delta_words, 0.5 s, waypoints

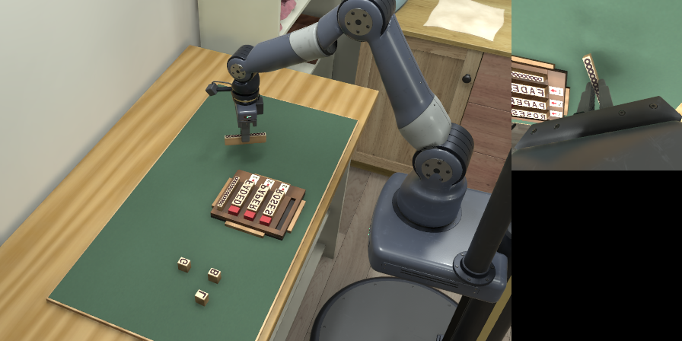R -21 991 1151, -1 100 1, -12 -1 99, 11. Base. Camera 1079, 0 70 72, 100 -1 0

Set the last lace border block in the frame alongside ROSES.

R right 63 up 6 near 140 ccw 37 tipright 1 close 11 B500500500
